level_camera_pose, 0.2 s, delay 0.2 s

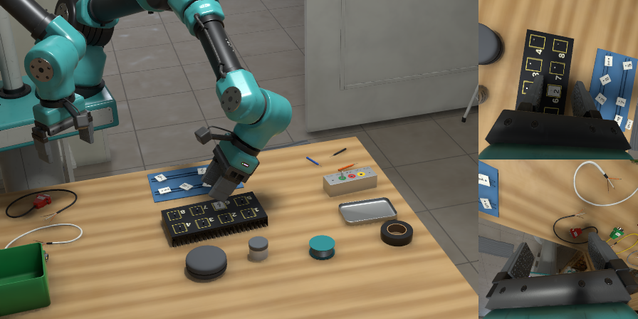R -400 799 1443, 0 100 0, -68 0 -73, 94. L -93 875 1380, -59 79 -17, -29 -1 96, 50. Camera 947, -3 51 86, 100 5 0
R400700611500600500432500427094 L477719595441579483471499596050

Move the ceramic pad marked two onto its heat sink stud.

L476719594440579483471499596050
